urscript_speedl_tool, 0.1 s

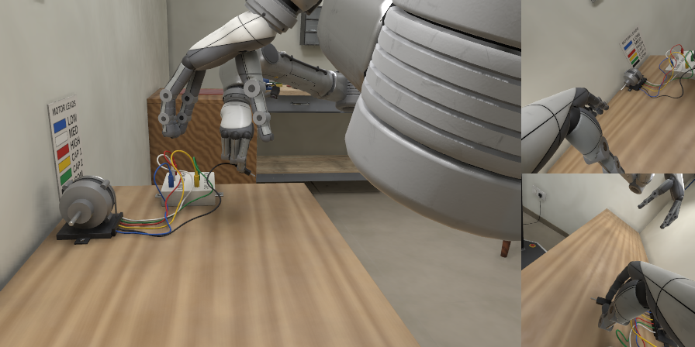R -37 255 868, -1 100 1, -3 1 -100, 0, tips 18 39 122, 19 63 124, 7 48 71, -11 46 63. L -49 101 534, 0 100 0, 98 0 -20, 104, tips 9 10 133, 25 -112 135, 6 -113 135, -11 -113 131. Camera 1157, 1 29 96, 100 -2 0

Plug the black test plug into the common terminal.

speedl(in_tool([-0.133, -0.156, -0.016, 0.00, -0.70, 0.11]), a=5) # right
rq_move(255) # right
set_thumb([0.000, 0.000, 0.000]) # right
set_index([0.000, 0.000, 0.000]) # right
set_middle([0.000, 0.000, 0.000]) # right
set_ring([0.000, 0.000, 0.000]) # right
speedl(in_tool([0.000, 0.000, 0.000, 0.00, 0.00, 0.00]), a=5) # left
rq_move(0) # left
set_thumb([0.000, 0.000, 0.000]) # left
set_index([0.000, 0.000, 0.000]) # left
set_middle([0.000, 0.000, 0.000]) # left
set_ring([0.000, 0.000, 0.000]) # left
